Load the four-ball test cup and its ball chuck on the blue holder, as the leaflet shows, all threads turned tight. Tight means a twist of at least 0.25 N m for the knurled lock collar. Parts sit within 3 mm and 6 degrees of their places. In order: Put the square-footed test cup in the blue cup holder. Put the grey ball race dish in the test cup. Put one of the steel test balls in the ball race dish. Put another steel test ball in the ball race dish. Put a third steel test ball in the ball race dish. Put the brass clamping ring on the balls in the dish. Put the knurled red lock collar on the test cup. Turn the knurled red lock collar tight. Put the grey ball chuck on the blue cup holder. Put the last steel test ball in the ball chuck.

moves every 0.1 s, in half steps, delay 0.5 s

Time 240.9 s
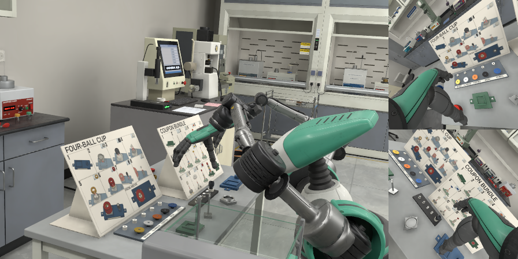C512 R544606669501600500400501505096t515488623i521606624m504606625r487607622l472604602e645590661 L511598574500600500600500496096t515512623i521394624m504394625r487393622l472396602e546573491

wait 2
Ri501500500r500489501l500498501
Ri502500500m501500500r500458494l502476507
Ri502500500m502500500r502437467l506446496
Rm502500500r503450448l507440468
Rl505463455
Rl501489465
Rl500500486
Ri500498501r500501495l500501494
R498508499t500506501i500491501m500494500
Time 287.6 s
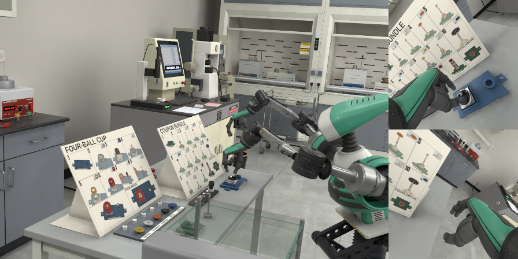C512 R559614764499600500412499548051t515514625i524579626m507580626r490540566l479539560e647598797 L550637695500600499593500464010t515471625i515435626m506456574r490460566l479461559e607600609

L446500404500452500500e502498490
L446502404500450500500e503498495
R500500500 L446510404498452499500
L450518414498456499500
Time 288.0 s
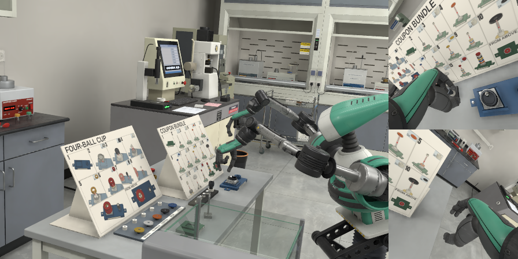C512 R559614764499600500412499548051t515514625i524579626m507580626r490540566l479539560e647598797 L541632679500600500600500493010t515471625i515435626m506456574r490460566l479461559e609597605

L460524430499462502500
L475530451499470502500
L484532468500480500500
L491526482500490500500
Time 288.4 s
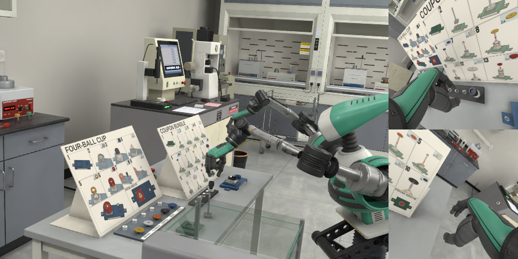C512 R559614764499600500412499548051t515514625i524579626m507580626r490540566l479539560e647598797 L529633659500600501596500528010t515471625i515435626m506456574r490460566l479461559e610596602

L494518493
L497510496
hold
L501500498
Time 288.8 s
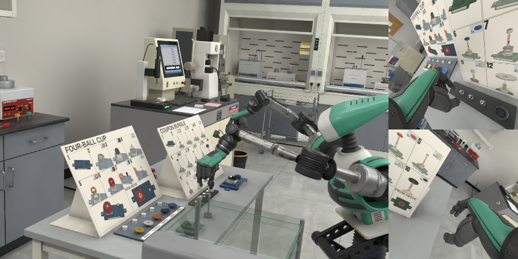C512 R559614764499600500412499548051t515514625i524579626m507580626r490540566l479539560e647598797 L521638646500600501586499551010t515471625i515435626m506456574r490460566l479461559e608599603

hold
hold
hold
hold
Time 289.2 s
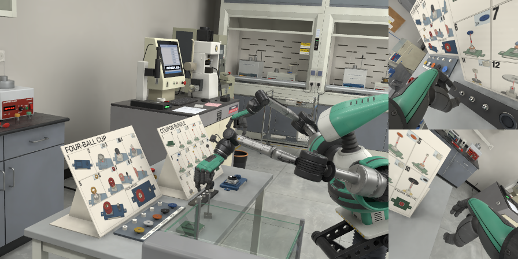C512 R559614764499600500412499548051t515514625i524579626m507580626r490540566l479539560e647598797 L520641644500600501585499553010t515471625i515435626m506456574r490460566l479461559e608601603

hold
L497506501
L493512501497498501500
L491516500
L492516503
L495518502
L498518499
L501518498
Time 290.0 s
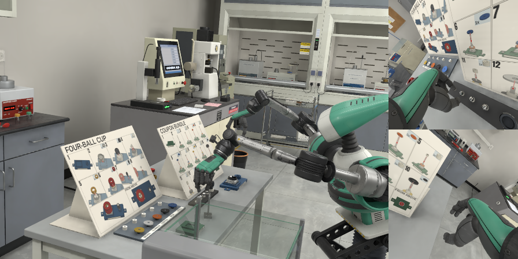C512 R559614764499600500412499548051t515514625i524579626m507580626r490540566l479539560e647598797 L520642644500600501585500553010t515471625i515435626m506456574r490460566l479461559e608602603

L501516498e501500498
L500512500
hold
L502504501
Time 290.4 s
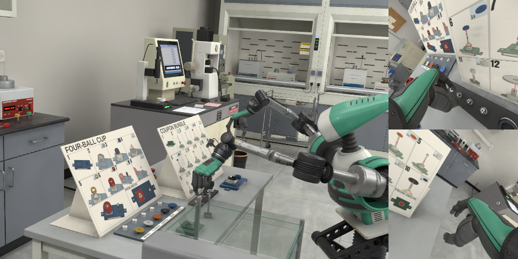C512 R559614764499600500412499548051t515514625i524579626m507580626r490540566l479539560e647598797 L518646644500600499584500554010t515471625i515435626m506456574r490460566l479461559e607603605

hold
hold
hold
Lt501496500i501505500
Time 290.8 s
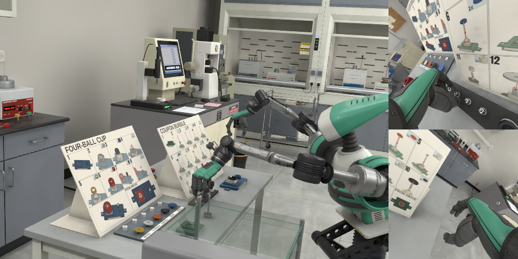C512 R559614764499600500412499548051t515514625i524579626m507580626r490540566l479539560e647598797 L518649644500600499584500554010t515471625i515435626m506456574r490460566l479461559e607604605

Lt500493500i501507500
Li501507500
Lt500494499i501507499
Lt500497499i500504499
Lt501493497i501508497m500500498r500500499l500500499
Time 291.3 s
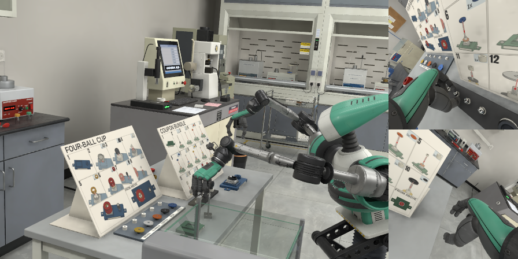C512 R559614764499600500412499548051t515514625i524579626m507580626r490540566l479539560e647598797 L518649644500600499584500554010t515471625i515435626m506456574r490460566l479461559e607604604

L500496500t501492497i501509497m500500497r500500497l500500497
L500484500t501491497m500500497
L502468501500502500500t501491498m500500497r500500497
L505450504500514500500m500500497r500500497l501499498
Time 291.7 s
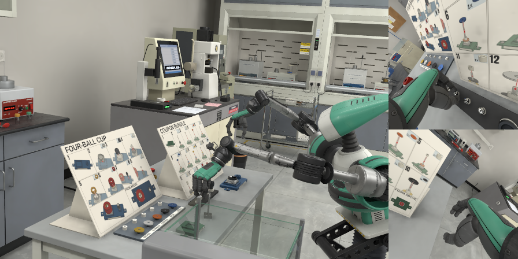C512 R559614764499600500412499548051t515514625i524579626m507580626r490540566l479539560e647598797 L518649644500600500584500554002t515465625i516441626m506456574r490460566l479461559e607604604

L508440511500528500500m500500497l501499498
L520438529500544500500m500500497r500500497l500499498
L533446551500554500500
L546462568500560500500m500500497r500499498l500499498e514484471
